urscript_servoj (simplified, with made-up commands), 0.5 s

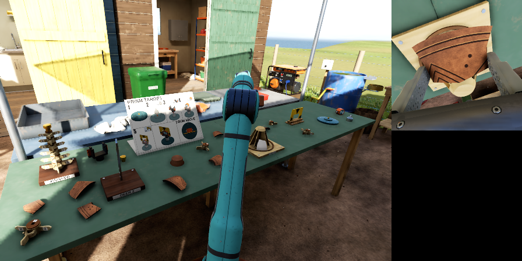R joints 58 22 73 -17 92 141, 421 -707 153, -31 -5 -95, -29 -94 15, 77. Base. Camera -176 396 599, 62 -66 -41, -72 -69 3
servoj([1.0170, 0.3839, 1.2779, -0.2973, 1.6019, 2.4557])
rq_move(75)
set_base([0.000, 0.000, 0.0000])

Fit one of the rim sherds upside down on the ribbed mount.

servoj([0.9680, 0.5490, 1.2412, -0.4948, 1.9149, 2.4484])
rq_move(101)
set_base([0.000, 0.000, 0.0003])
